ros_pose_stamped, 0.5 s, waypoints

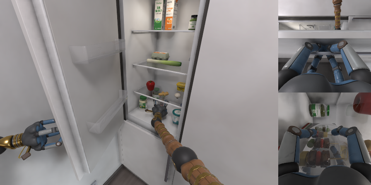R 1149 -265 155, 94 -33 0, -23 -67 70, 76, tips 0 -49 178, 46 -2 178, -2 46 177, -48 0 178. L 643 323 339, 34 -94 0, -66 -24 -71, 1, tips 0 9 170, 7 -2 171, -1 -12 175, -11 -1 175. Base. Head -3 26. Camera 135 -4 784, 89 -5 -44, -5 -100 0
right_pose: {position: {x: 1.1487, y: -0.2651, z: 0.1550}, orientation: {x: 0.691, y: 0.157, z: 0.599, w: 0.374}}
right_gripper: {position: 0.0758}
right_thumb: {thumb_x: 0.0000, thumb_y: -0.0489, thumb_z: 0.1780}
right_index: {index_x: 0.0461, index_y: -0.0022, index_z: 0.1777}
right_middle: {middle_x: -0.0018, middle_y: 0.0464, middle_z: 0.1774}
right_ring: {ring_x: -0.0476, ring_y: -0.0002, ring_z: 0.1775}
left_pose: {position: {x: 0.6433, y: 0.3228, z: 0.3389}, orientation: {x: 0.377, y: -0.596, z: 0.692, w: 0.155}}
left_gripper: {position: 0.0010}
left_thumb: {thumb_x: 0.0000, thumb_y: 0.0087, thumb_z: 0.1698}
left_index: {index_x: 0.0074, index_y: -0.0019, index_z: 0.1707}
left_middle: {middle_x: -0.0012, middle_y: -0.0119, middle_z: 0.1750}
left_ring: {ring_x: -0.0107, ring_y: -0.0014, ring_z: 0.1749}
base: {forward: 0.0000, left: 0.0000, turn_left: 0.000}
head: {pan: -0.051, tilt: 0.452}

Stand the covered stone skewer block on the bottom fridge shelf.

right_pose: {position: {x: 1.1478, y: -0.2672, z: 0.1531}, orientation: {x: 0.690, y: 0.155, z: 0.600, w: 0.374}}
right_gripper: {position: 0.0606}
right_thumb: {thumb_x: -0.0020, thumb_y: -0.0190, thumb_z: 0.1651}
right_index: {index_x: 0.0093, index_y: 0.0208, index_z: 0.1577}
right_middle: {middle_x: 0.0210, middle_y: 0.0094, middle_z: 0.1583}
right_ring: {ring_x: -0.0087, ring_y: -0.0204, ring_z: 0.1565}
left_pose: {position: {x: 0.6380, y: 0.3268, z: 0.3398}, orientation: {x: 0.380, y: -0.596, z: 0.691, w: 0.152}}
left_gripper: {position: 0.0000}
left_thumb: {thumb_x: 0.0000, thumb_y: -0.0022, thumb_z: 0.1619}
left_index: {index_x: -0.0166, index_y: 0.0002, index_z: 0.1525}
left_middle: {middle_x: -0.0001, middle_y: 0.0201, middle_z: 0.1499}
left_ring: {ring_x: 0.0201, ring_y: 0.0003, ring_z: 0.1497}
base: {forward: 0.0001, left: 0.0000, turn_left: 0.000}
